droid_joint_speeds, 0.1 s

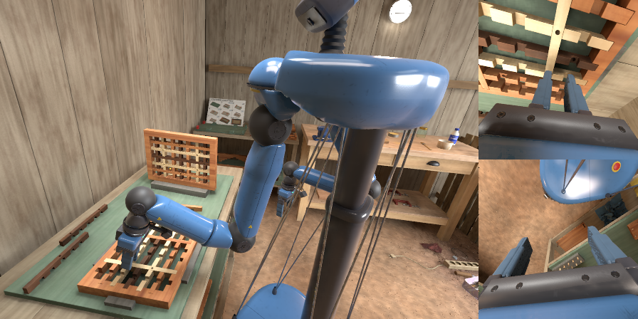R joints -9 -42 138 0 -96 8, 185 -199 800, 0 0 -100, 0 100 0, 94. L joints 51 3 122 4 -111 -16, 338 512 902, 20 15 -97, -55 83 1, 24. Torso joints 659. Base. Camera -228 745 1472, 56 -73 -38, -78 -62 6

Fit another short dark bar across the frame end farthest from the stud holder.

[-0.04, 0.01, 0.00, 0.00, -0.01, 0.04, 0.00, -0.23, 0.30, -0.22, -0.35, -0.08, 0.75, 0.75, 0.000, 0.000, 0.000, 0.00]
